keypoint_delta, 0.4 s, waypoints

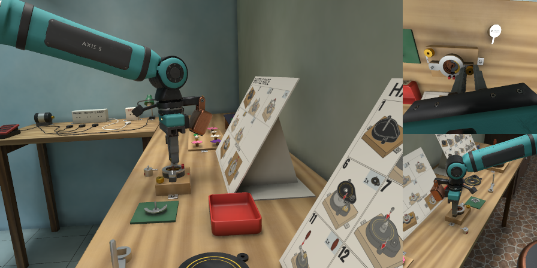R -86 219 762, 0 100 0, -31 0 95, 18. Camera 284, -1 20 98, 100 5 0

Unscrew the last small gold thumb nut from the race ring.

R499499500508499530492499468
